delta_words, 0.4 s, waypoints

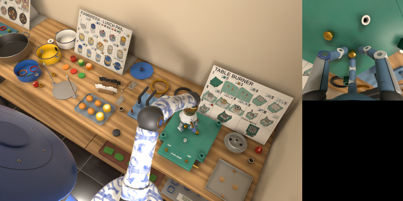R 196 1161 658, 0 100 0, -95 -1 30, 30, tips 0 -23 147, 20 12 146, -20 11 147. Base. Camera 2079, 1 81 58, 100 -1 0

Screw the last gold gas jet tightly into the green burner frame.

R left 1 ccw 1 close 12t500509500i493495500m507497500 B500500500
